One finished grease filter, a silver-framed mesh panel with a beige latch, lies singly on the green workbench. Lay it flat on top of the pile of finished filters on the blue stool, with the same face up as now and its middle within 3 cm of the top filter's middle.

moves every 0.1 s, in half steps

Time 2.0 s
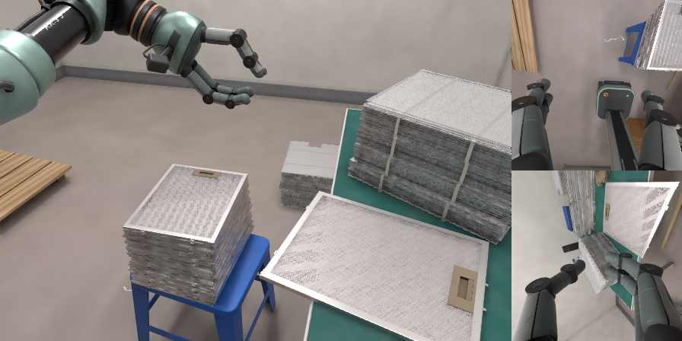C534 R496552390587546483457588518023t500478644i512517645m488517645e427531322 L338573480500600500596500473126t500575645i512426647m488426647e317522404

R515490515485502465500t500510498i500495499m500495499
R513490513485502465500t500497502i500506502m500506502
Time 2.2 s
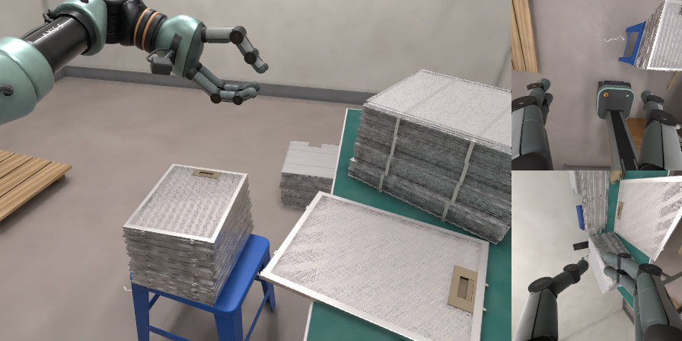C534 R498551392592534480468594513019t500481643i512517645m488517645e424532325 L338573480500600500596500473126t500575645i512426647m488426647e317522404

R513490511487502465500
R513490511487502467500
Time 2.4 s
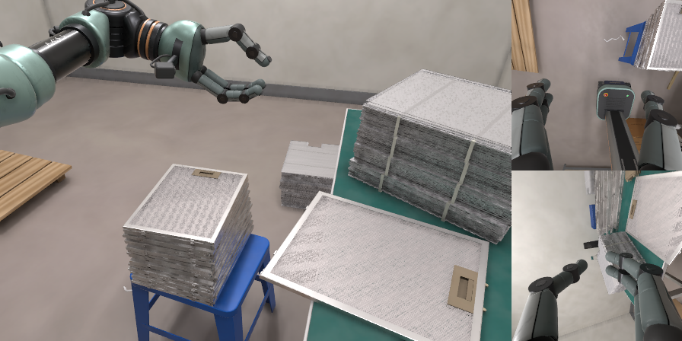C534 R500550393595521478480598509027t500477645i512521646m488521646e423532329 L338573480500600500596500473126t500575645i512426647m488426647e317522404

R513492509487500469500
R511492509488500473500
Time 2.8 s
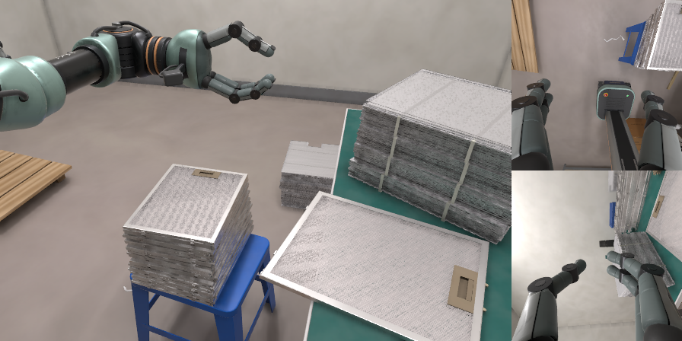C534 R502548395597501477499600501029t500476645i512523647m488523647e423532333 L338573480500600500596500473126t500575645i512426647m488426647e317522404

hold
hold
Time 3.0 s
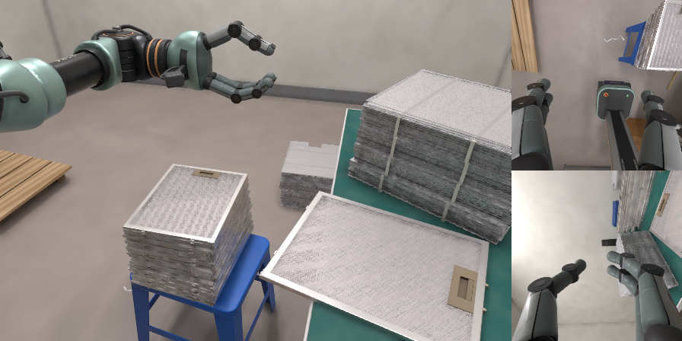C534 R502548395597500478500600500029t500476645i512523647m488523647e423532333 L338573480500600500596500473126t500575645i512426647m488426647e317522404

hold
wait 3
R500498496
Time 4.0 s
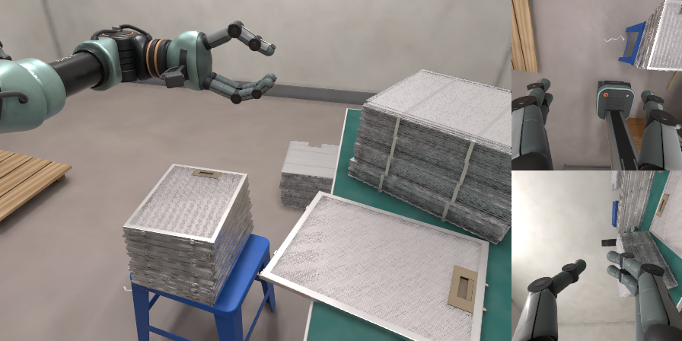C534 R502548395597500478500600500029t500476645i512523647m488523647e424532333 L338573480500600500596500473126t500575645i512426647m488426647e317522404

R500510498e500512504 L500512498e500512502
R500520498e500524504 L498520498e500524502
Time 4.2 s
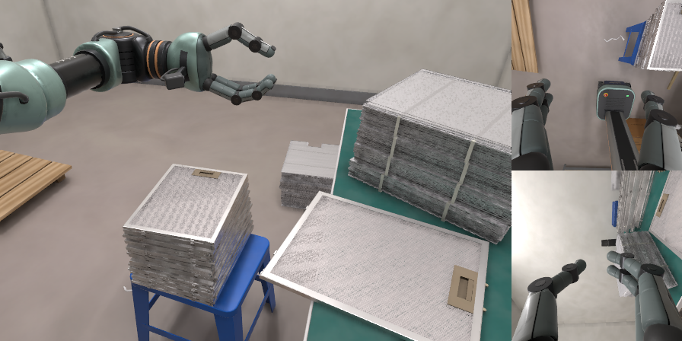C534 R502548395597500478500600500029t500476645i512523647m488523647e424533333 L338574480500600500596500473126t500575645i512426647m488426647e317523404

R498528498e500534504 L498528498e500532502
R498534498e500538504 L500532498e500536502
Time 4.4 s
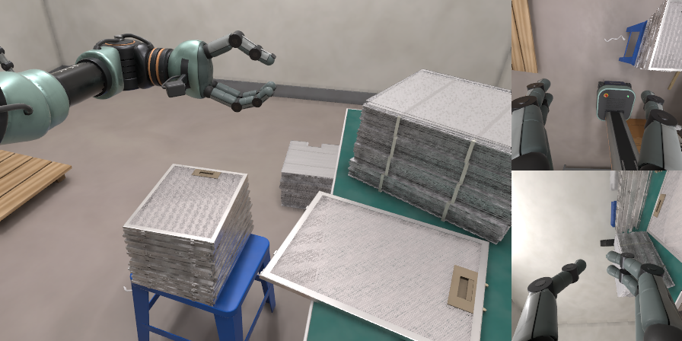C534 R502552395597500477500600500029t500476645i512523647m488523647e424537333 L338578480500600500596500473126t500575645i512426647m488426647e317526404

R498542498e500542504 L500542498e500540502
R500548498e500544506 L500548498e500542502
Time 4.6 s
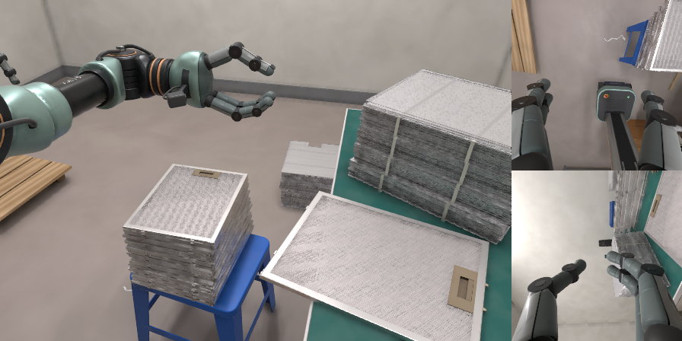C534 R502556395597500477500600500029t500476645i512523647m488523647e423541333 L338582480500600500596500473126t500575645i512426647m488426647e317531404

R500550498e502544506 L498552498e500544502
R500546498e500542506 L500546498e500542502
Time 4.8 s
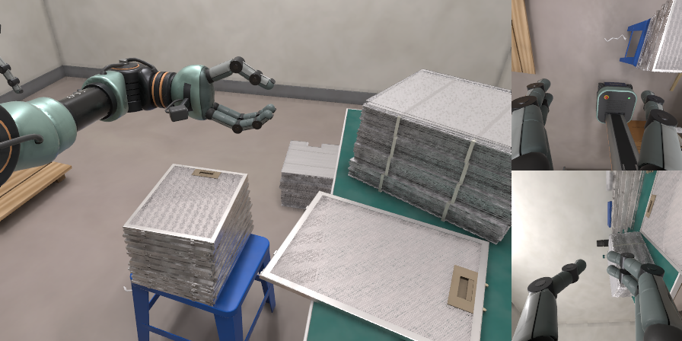C534 R502562395597500477500600500029t500476645i512523647m488523647e424545333 L338588480500600500596500473126t500575645i512426647m488426647e317535404

R500544498e500542504 L500542498e500542502
R500540498e500542504 L500538498e500540502
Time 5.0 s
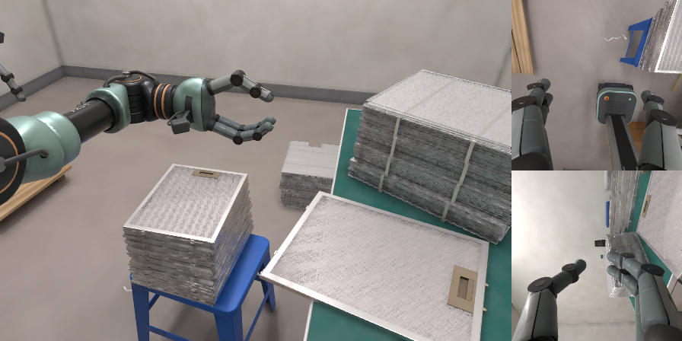C534 R502567395597500477500600500029t500476645i512523647m488523647e424550333 L338593480500600500596500473126t500575645i512426647m488426647e317540404

R498536498e500542504 L498536498e500540502
R498538498e500542504 L498538498e500540502
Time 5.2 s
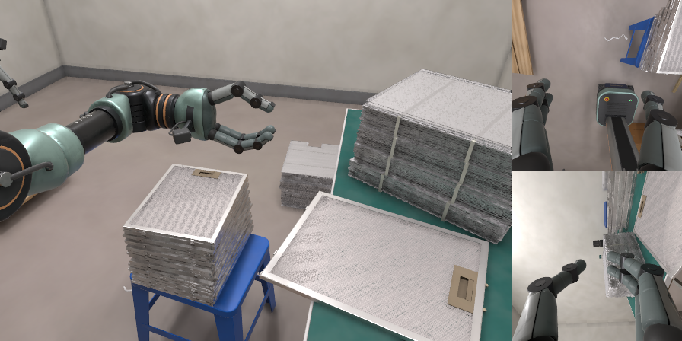C534 R502571395597500477500600500029t500476645i512523647m488523647e424554333 L338597480500600500596500473126t500575645i512426647m488426647e317544404

R498540496e500542504 L500540498e500542502
R500542498e502542504 L500542498e500542502
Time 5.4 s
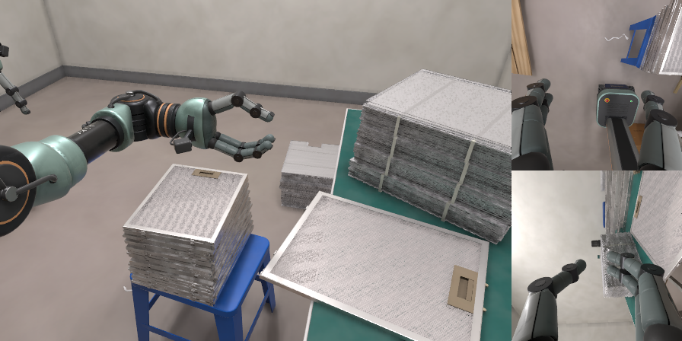C534 R502576395597500477500600500029t500476645i512523647m488523647e423559333 L338601480500600500596500473126t500575645i512426647m488426647e317549404

R500540498e502542504 L500540498e500542502
R500538498e500542504 L500538498e500542502
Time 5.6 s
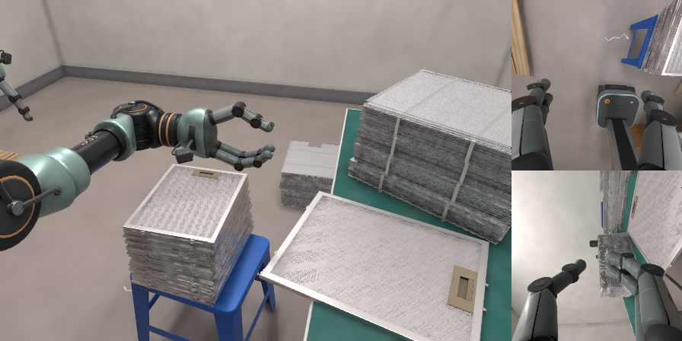C534 R502579395597500477500600500029t500476645i512523647m488523647e424563333 L338605480500600500596500473126t500575645i512426647m488426647e317553404

R500540498e500542504 L500540498e500542502
R500540498e500542504 L500540498e500540502
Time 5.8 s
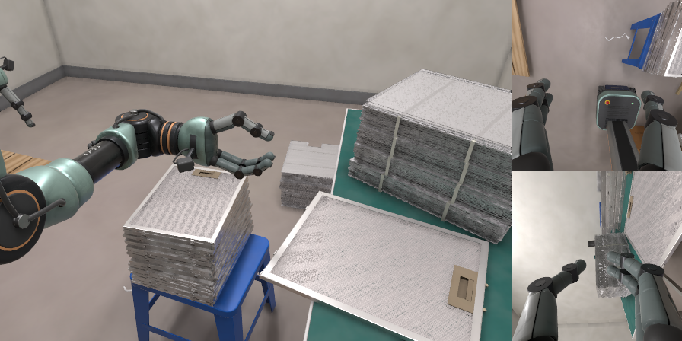C534 R502585395597500477500600500029t500476645i512523647m488523647e424568333 L338610480500600500596500473126t500575645i512426647m488426647e317558404

R500540498e500542504 L500540498e500540502
R498538498e500542504 L500538500e500540502
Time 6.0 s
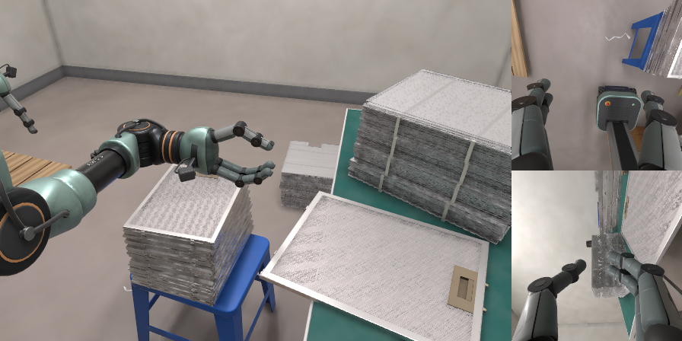C534 R502589395597500477500600500029t500476645i512523647m488523647e424572333 L338615480500600500596500473126t500575645i512426647m488426647e317562404

R498540498e500542504 L498540500e500542502
R500544498e500544504 L498542498e500544502
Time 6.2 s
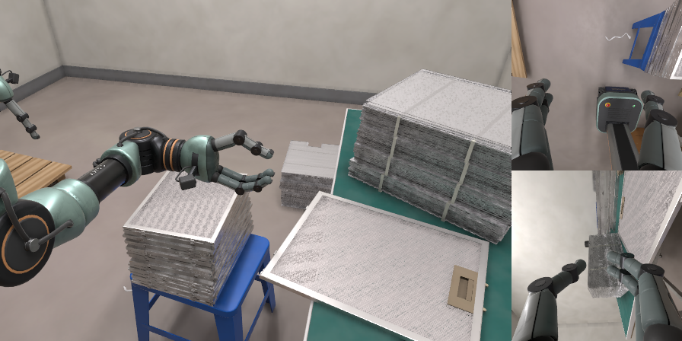C534 R502593395597500477500600500029t500476645i512523647m488523647e423576333 L338619480500600500596500473126t500575645i512426647m488426647e317566404

R500542498e502544504 L498540498e500544500
R500538498e500542504 L500538498e500542502
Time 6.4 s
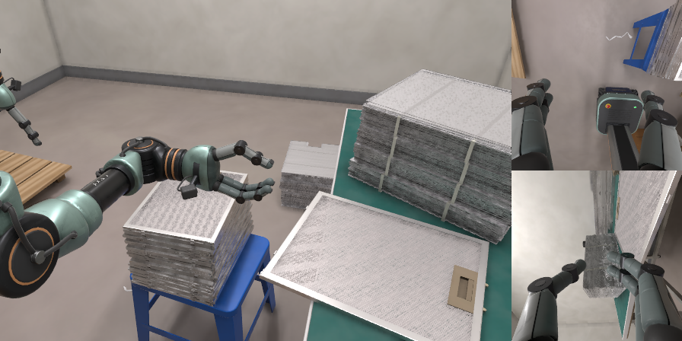C534 R502598395597500477500600500029t500476645i512523647m488523647e424581333 L338623480500600500596500473126t500575645i512426647m488426647e317571404

R498540498e500542504 L500540498e500542502
R498540498e500542504 L500540498e500542502
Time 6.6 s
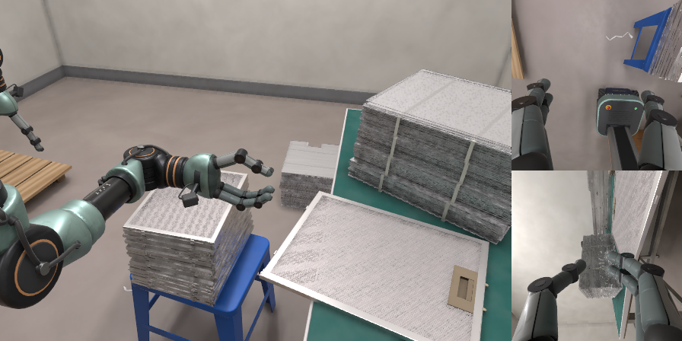C534 R502601395597500477500600500029t500476645i512523647m488523647e424586333 L338627480500600500596500473126t500575645i512426647m488426647e317575404

R500540498e500542504 L500542498e500542502
R500542498e502542504 L500542498e500542502
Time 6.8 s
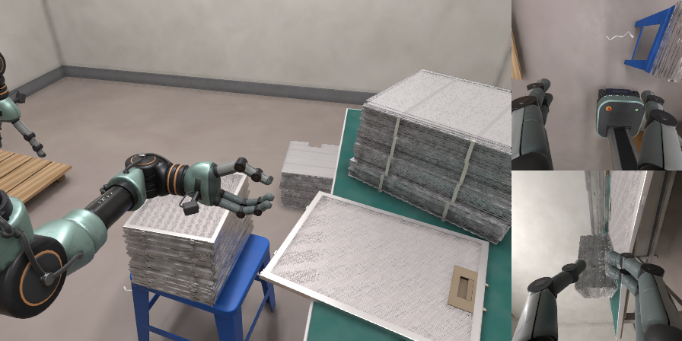C534 R502607395597500477500600500029t500476645i512523647m488523647e424590333 L338633480500600500596500473126t500575645i512426647m488426647e317580404

R500540498e500542504 L500540498e500540502
R500540498e500542504 L500540498e500542502
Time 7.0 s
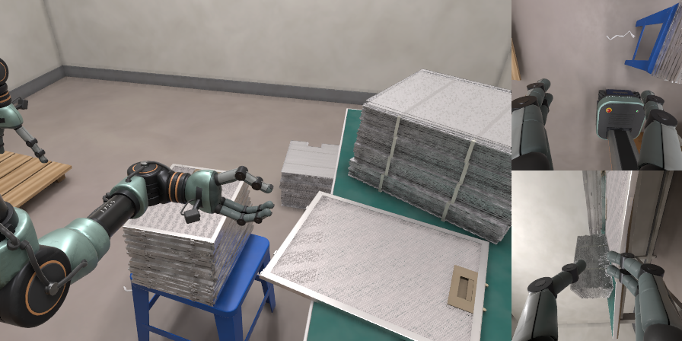C534 R502611395597500477500600500029t500476645i512523647m488523647e424594333 L338637480500600500596500473126t500575645i512426647m488426647e317584404

R500540498e500544504 L500540498e500542502
R500538498e500542504 L500536500e500540502
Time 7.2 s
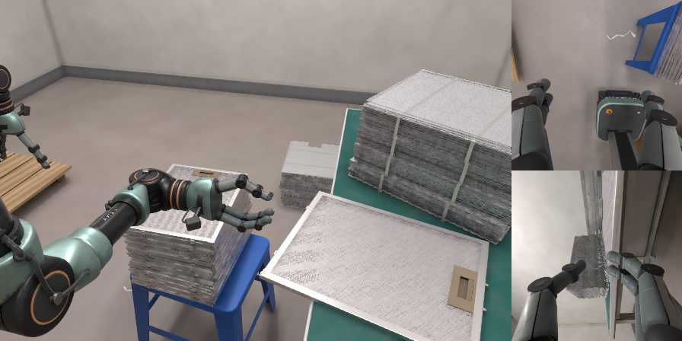C534 R502616395597500477500600500029t500476645i512523647m488523647e424599333 L338641480500600500596500473126t500575645i512426647m488426647e317589404

R498534498e500542502 L500534500e500542502
R498526498e500542500 L498526498e500540502
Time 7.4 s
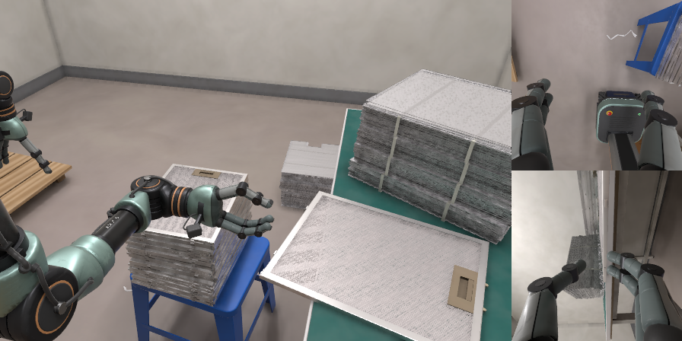C534 R502619395597500477500600500029t500476645i512523647m488523647e424603333 L338644480500600500596500473126t500575645i512426647m488426647e317593404

R500518498e500530502 L498518498e500528502
R500510498e502516504 L498510498e500514502
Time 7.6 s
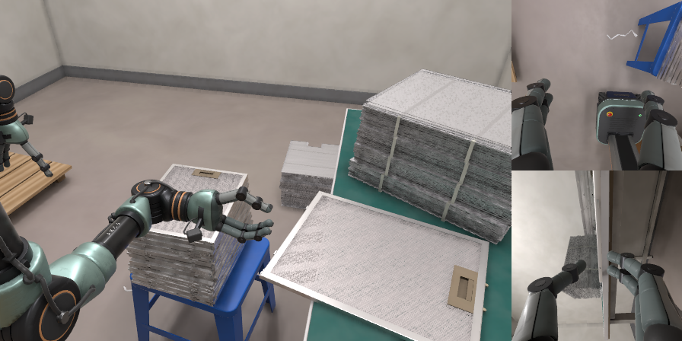C534 R502622395597500477500600500029t500476645i512523647m488523647e424607333 L338648480500600500596500473126t500575645i512426647m488426647e317597404

L500502500
hold
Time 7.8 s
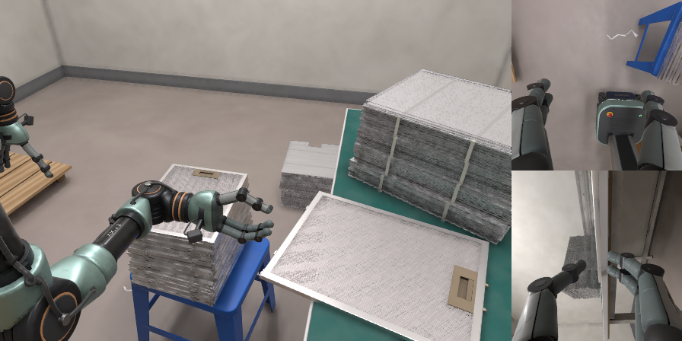C534 R502622395597500477500600500029t500476645i512523647m488523647e424607333 L338648480500600500596500473126t500575645i512426647m488426647e317597404

hold
R511500493500502500500
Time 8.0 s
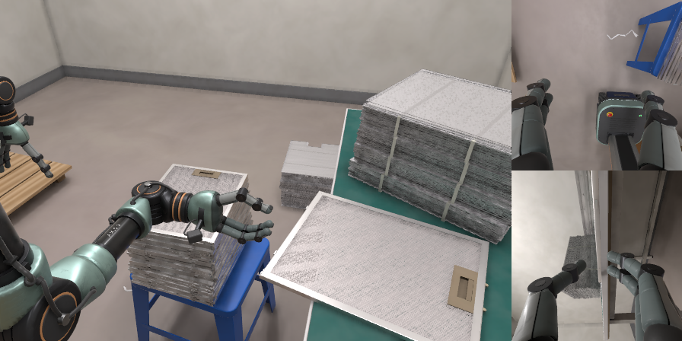C534 R502622395597500478500600500029t500476645i512523647m488523647e424607333 L338648480500600500596500473126t500575645i512426647m488426647e317597404

R523500486
R535500481
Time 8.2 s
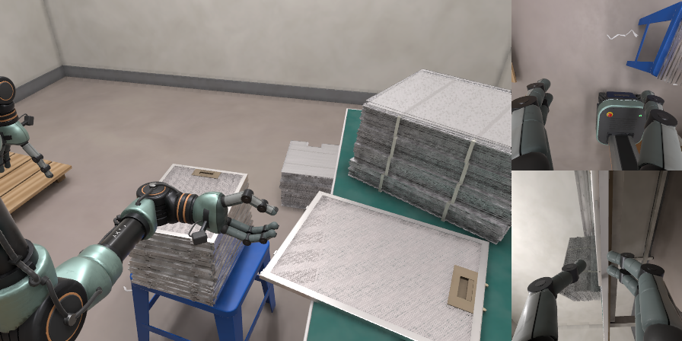C534 R505623393597500477500600500029t500476645i512523647m488523647e426607332 L338648480500600500596500473126t500575645i512426647m488426647e317597404

R536502477
R540500477
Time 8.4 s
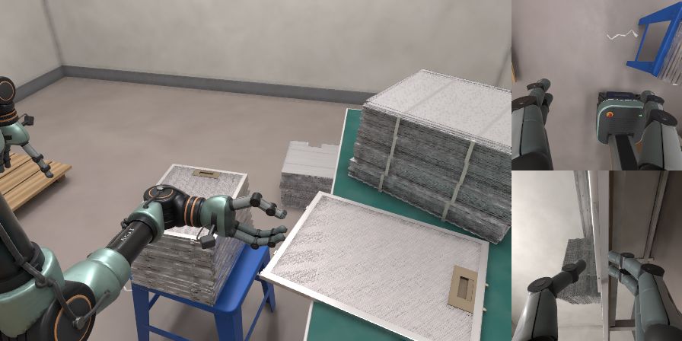C534 R508623391597500477500600500030t500476645i512523647m488523647e429607330 L338648480500600500596500473126t500575645i512426647m488426647e317597404

R538498477t500503500i500498500m500498500
R534498479t500504499i500496499m500496499
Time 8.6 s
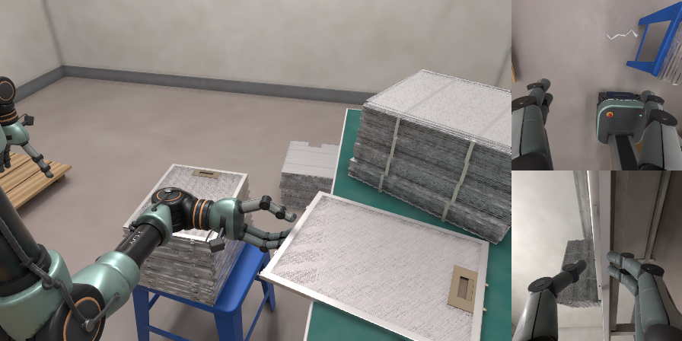C534 R513623389597500477500600500029t500476645i512522647m488522647e433606328 L338648480500600500596500473126t500575645i512426647m488426647e317597404

R531498481498502500500t500503500i500497500m500497500
R523498486t500504499i500497499m500497499
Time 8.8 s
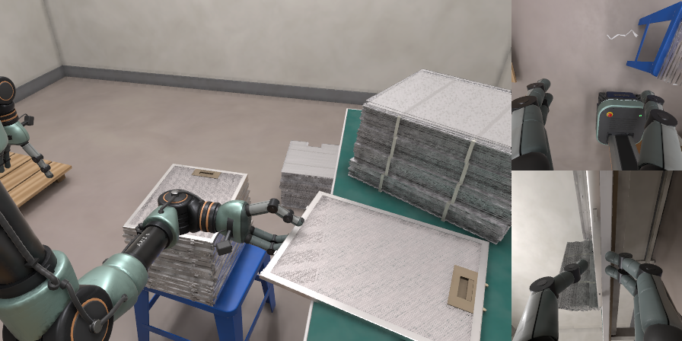C534 R516623387597500476500600500024t500479645i512520646m488520646e437606327 L338648480500600500596500473126t500575645i512426647m488426647e317597404

R515498491500500500500t500510497i500492498m500492498
R507500493t500502500i500498500m500498500
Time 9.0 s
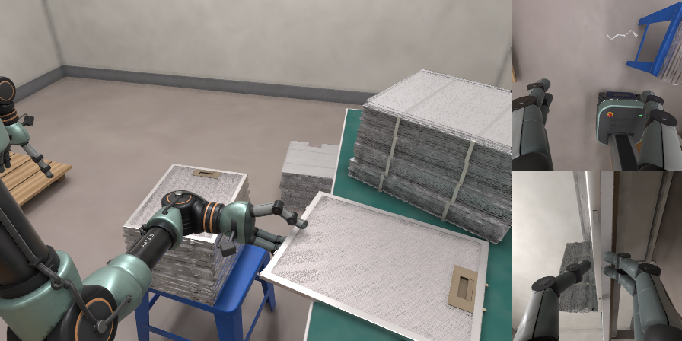C534 R518623386597500476500600500014t500485643i512516645m488516645e438605326 L338648480500600500596500473126t500575645i512426647m488426647e317597404

Rt500506499i500495499m500495499
Rt500495502i500503501m500503501
Rt500500502i500498501m500498501
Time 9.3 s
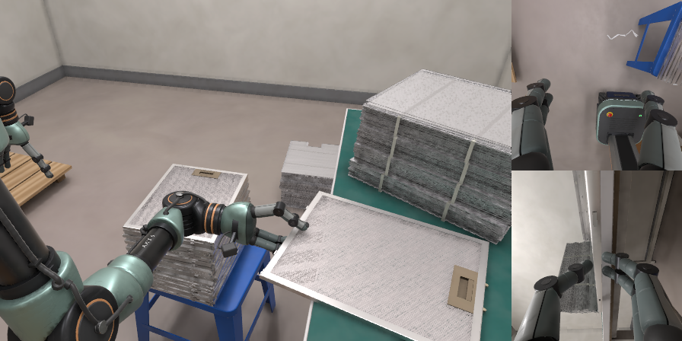C534 R518623386597500476500600500015t500484644i512516646m488516646e439605326 L338648480500600500596500473126t500575645i512426647m488426647e317597404

Rt500501501i500498501m500498501
Rt500504501i500496501m500496501
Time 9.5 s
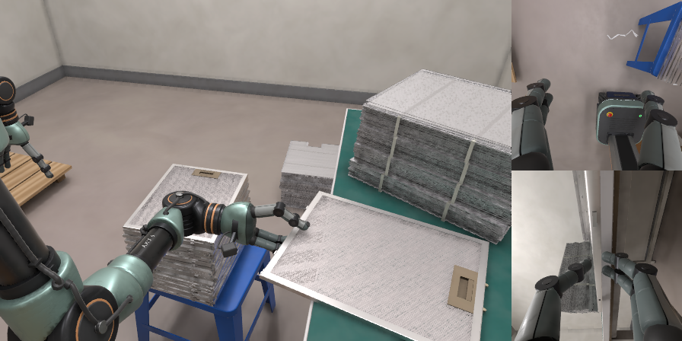C534 R518623386597500476500600500012t500485645i512514647m488514647e439605326 L338648480500600500596500473126t500575645i512426647m488426647e317597404

Rt500505500i500495500m500495500
Rt500505500i500495500m500495500
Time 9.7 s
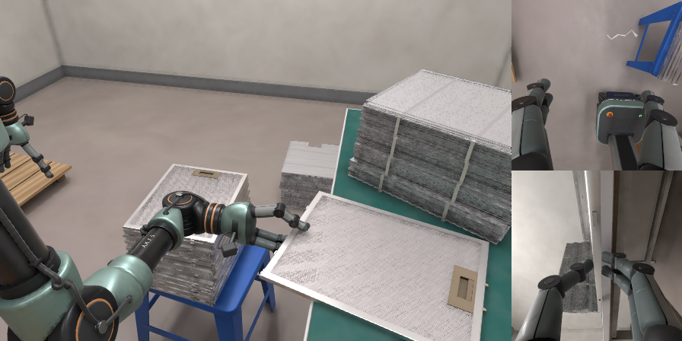C534 R518623386597500476500600500007t500488646i512512647m488512647e439605326 L338648480500600500596500473126t500575645i512426647m488426647e317597404

Rt500505500i500494500m500494500
Rt500505500i500494500m500495500
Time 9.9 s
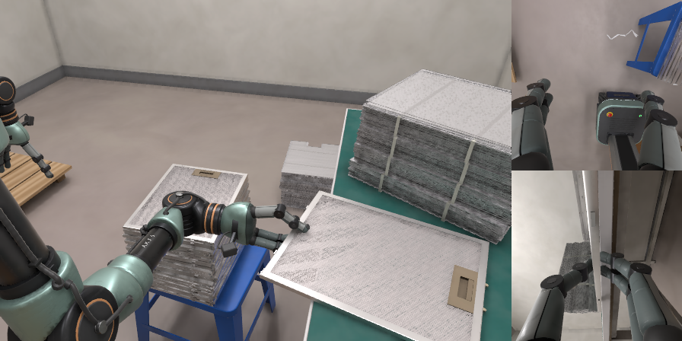C534 R518623386597500476500600500002t500490646i512510647m488509647e439605326 L338648480500600500596500473126t500575645i512426647m488426647e317597404

Rt500501499i500499499m500499499
Rt500512493i500491495m500491495
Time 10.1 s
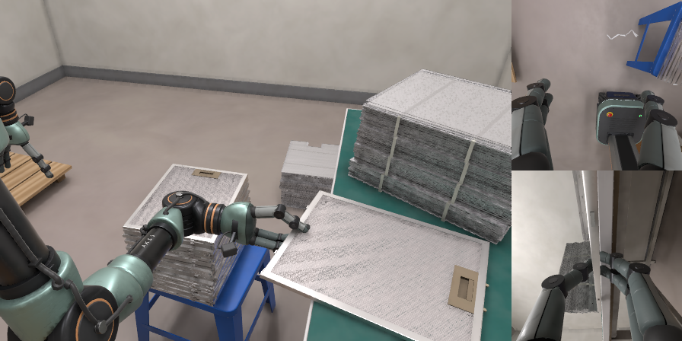C534 R518623386597500476500600500002t500490646i512509647m488509647e439605326 L338648480500600500596500473126t500575645i512426647m488426647e317597404

Rt500523486i500482490m500482490
Rt500529481i500476487m500476487
hold
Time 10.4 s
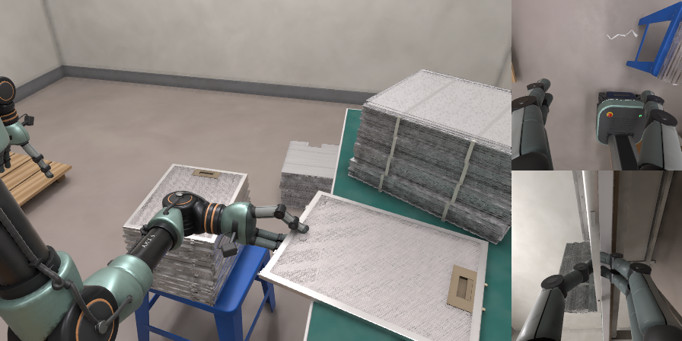C534 R518623386597500476500600500000t500492644i512508646m488508646e439605326 L338648480500600500596500473126t500575645i512426647m488426647e317597404

hold
hold
hold
R498496500
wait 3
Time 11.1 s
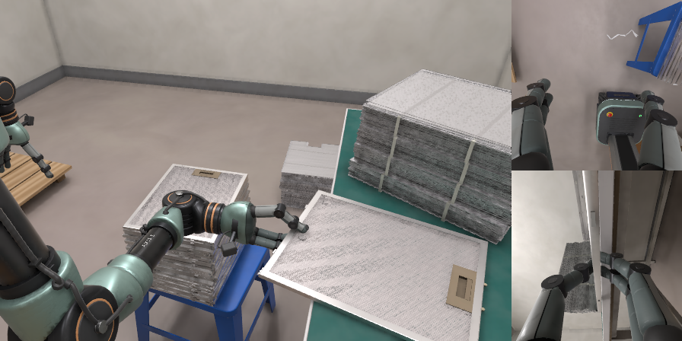C534 R518623386597500476500600500000t500493644i512508646m488508646e439605326 L338648480500600500596500473126t500575645i512426647m488426647e317597404

R488476503497500492500
R474456504495500484500
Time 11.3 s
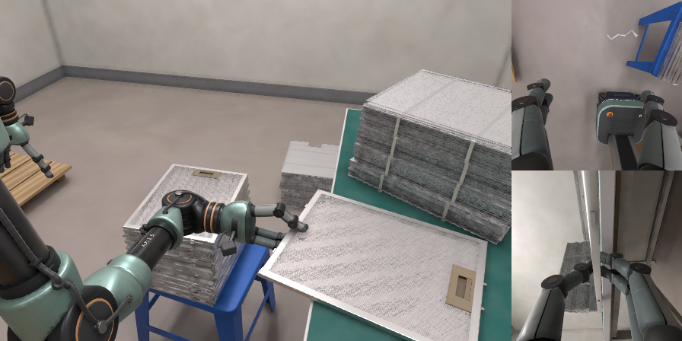C534 R517621386597498476502600499000t500492644i512508646m488508646e438605326 L338648480500600500596500473126t500575645i512426647m488426647e317597404

R456446500494494480500
R437448493496488478500
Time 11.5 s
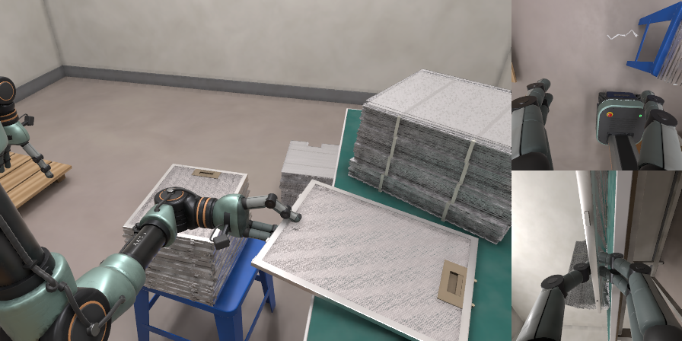C534 R513616387597492478508600497000t500492644i512508646m488507646e435606325 L338648480500600500596500473126t500575645i512426647m488426647e317597404

R420460481499478482500
R413474471499468488500
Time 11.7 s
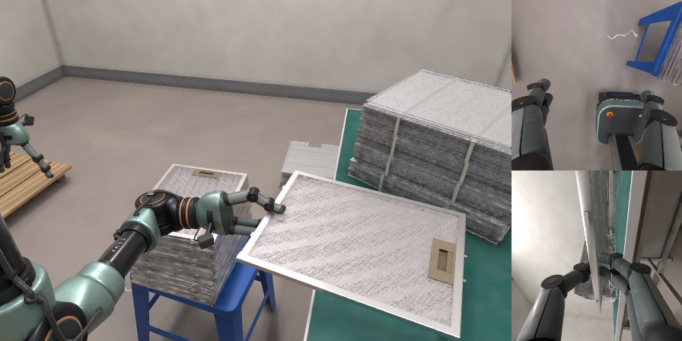C534 R505611386598486485514599498000t500492644i512508646m488507646e428606319 L338648480500600500596500473126t500575645i512426647m488426647e317597404

R417480467498464494500
R423482468498462498500
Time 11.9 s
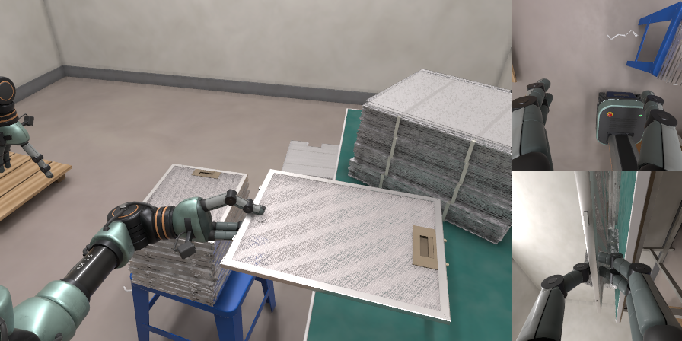C534 R499610383599484494516599499000t500492644i512508646m488507646e419603309 L338648480500600500596500473126t500575645i512426647m488426647e317597404

R430482476498462500500
R436482483496462502500
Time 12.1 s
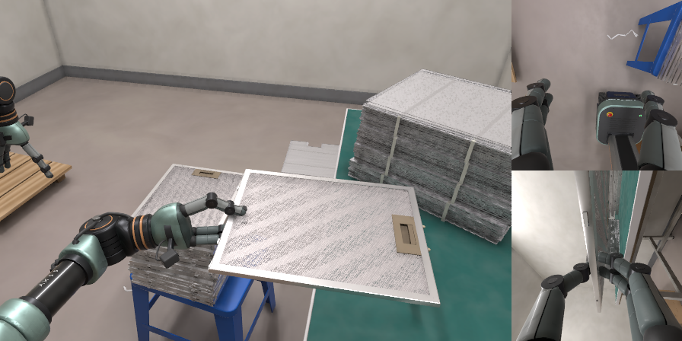C534 R489608380598485511515599500000t500492644i512508646m488507646e410599299 L338648480500600500596500473126t500575645i512426647m488426647e317597404

R445480493496464504500
R448480498496462504500
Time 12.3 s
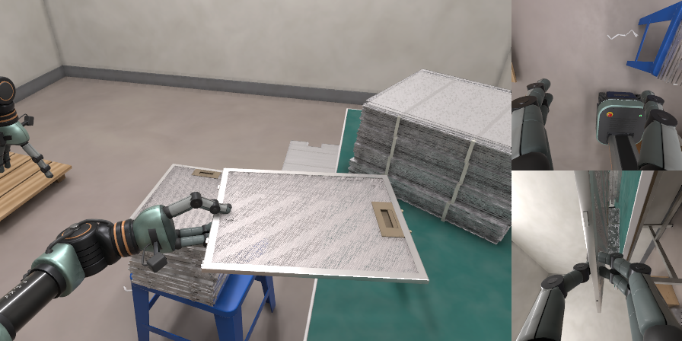C534 R484606380597487521513599501000t500492644i512508646m488507646e404593292 L338648480500600500596500473126t500575645i512426647m488426647e317597404

R452480508494462504500
R455482516495464506500 L500498498
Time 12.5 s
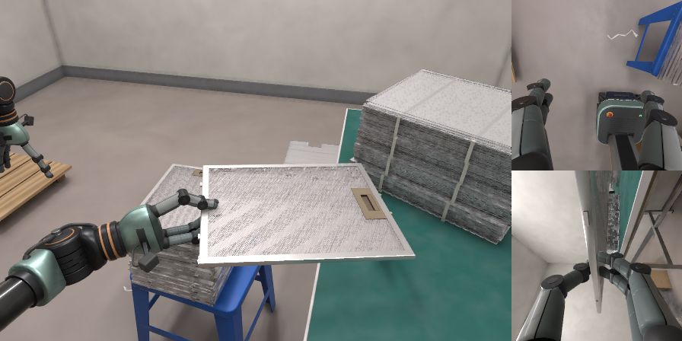C534 R478604381592490537510599500000t500492644i512508646m488507646e399588286 L338648480500600500596500473126t500575645i512426647m488426647e317597404

R460484525497464506500
R463486533497462506500
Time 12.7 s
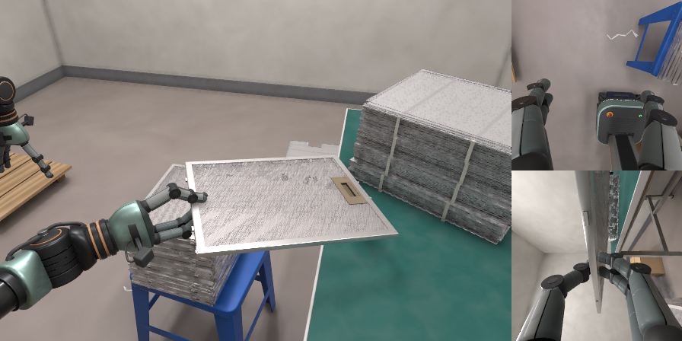C534 R474603383589493546508600500000t500492644i512508646m488507645e396584283 L338648480500600500596500473126t500575645i512426647m488426647e317597404

R465490543497462506500
R470492551499464506500
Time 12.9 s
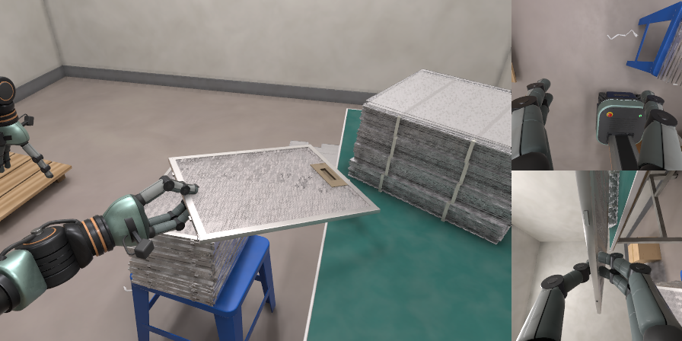C534 R469601388580497560504600499000t500492644i512508646m488507645e397582281 L338648480500600500596500473126t500575645i512426647m488426647e317597404

R473492562498462504500
R474496572498462504500
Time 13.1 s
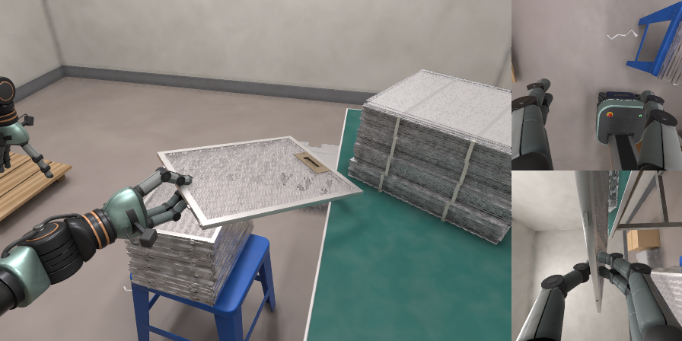C534 R466601395571499570502600499000t500492644i512508646m488507645e401584280 L338648480500600500596500473126t500575645i512426647m488426647e317597404

R476500578500462504500
R479504582500462502500
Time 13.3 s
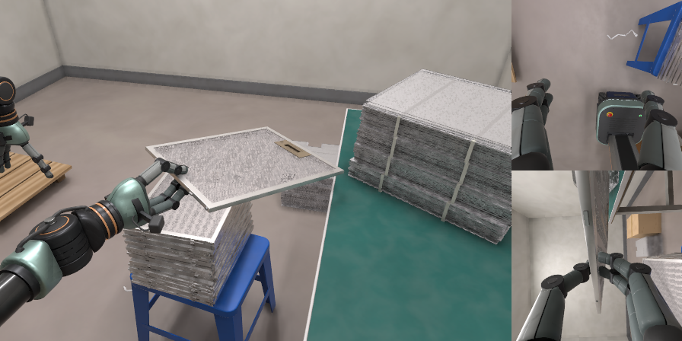C534 R463601404561501579500600499000t500492644i512508646m488507645e406587282 L338648480500600500596500473126t500575645i512426647m488426647e317597404

R477512584498462500500
R475520582496462500500
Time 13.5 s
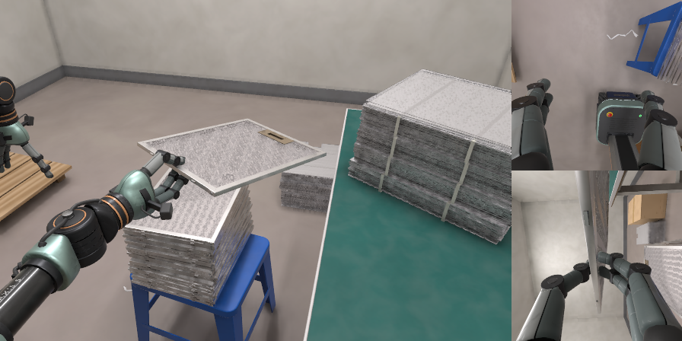C534 R461602411552501585500600499000t500492644i512508646m488507645e414591286 L338648480500600500596500473126t500575645i512426647m488426647e317597404

R472530573494462500500m500479489
R469534563494464500500
